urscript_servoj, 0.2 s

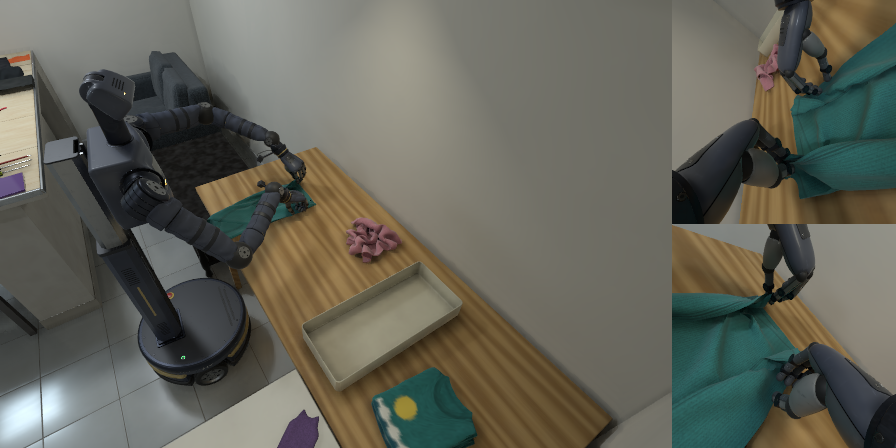R joints 39 25 -51 94 29 -64 25, 586 -72 817, 5 2 -100, 91 42 5, 15, tips 15 31 125, 21 62 126, 4 62 125, -12 63 122, -28 64 109. L joints 80 28 -100 69 101 -31 -41, 665 76 856, 26 3 -97, -33 94 -6, 0, tips 15 -38 125, 21 -50 126, 6 -48 126, -12 -47 121, -28 -49 109. Torso joints 691. Base. Camera 191 -1228 1896, 33 64 -69, 89 -46 0
servoj([0.6823, 0.4436, -0.8901, 1.6372, 0.5078, -1.1128, 0.4415]) # right
rq_move(214) # right
set_thumb([0.015, 0.031, 0.125]) # right
set_index([0.021, 0.062, 0.126]) # right
set_middle([0.004, 0.062, 0.125]) # right
set_ring([-0.012, 0.063, 0.122]) # right
set_little([-0.028, 0.064, 0.109]) # right
servoj([1.3941, 0.4851, -1.7535, 1.2129, 1.7569, -0.5463, -0.7224]) # left
rq_move(255) # left
set_thumb([0.015, -0.038, 0.125]) # left
set_index([0.021, -0.050, 0.126]) # left
set_middle([0.006, -0.048, 0.126]) # left
set_ring([-0.012, -0.047, 0.121]) # left
set_little([-0.028, -0.049, 0.109]) # left
set_torso([0.691])
set_base([0.000, 0.000, 0.0000])

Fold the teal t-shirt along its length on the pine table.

servoj([0.6798, 0.4431, -0.8917, 1.6321, 0.5064, -1.1077, 0.4403]) # right
rq_move(212) # right
set_index([0.021, 0.063, 0.126]) # right
set_middle([0.004, 0.062, 0.126]) # right
set_little([-0.028, 0.065, 0.109]) # right
servoj([1.3749, 0.4519, -1.7559, 1.1805, 1.7491, -0.5312, -0.7196]) # left
set_thumb([0.021, -0.078, 0.102]) # left
set_index([0.018, -0.026, 0.114]) # left
set_middle([0.005, -0.036, 0.119]) # left
